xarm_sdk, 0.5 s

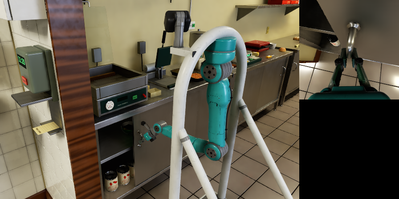R 797 73 630, 67 15 -73, 23 -97 1, 11. Camera -333 1002 1590, 69 -61 -40, -66 -75 0
arm.set_servo_cartesian([797.2, 72.8, 629.7, 179.4, -43.0, 13.6])
arm.set_gripper_position(96)

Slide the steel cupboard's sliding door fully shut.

arm.set_servo_cartesian([795.7, 194.2, 629.5, 180.2, -42.4, 26.5])
arm.set_gripper_position(72)
